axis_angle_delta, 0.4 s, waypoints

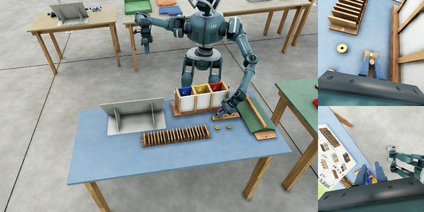R 431 -382 392, 1 -1 -100, -100 -2 -1, 24. L 634 169 40, 22 -60 -77, -94 -35 0, 12. Base. Camera 1774 73 1203, -69 -20 -69, -23 97 -5

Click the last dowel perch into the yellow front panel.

left position: 0.0 0.0 1.0; gripper: 0.0
base: 0.0 0.0 0.0
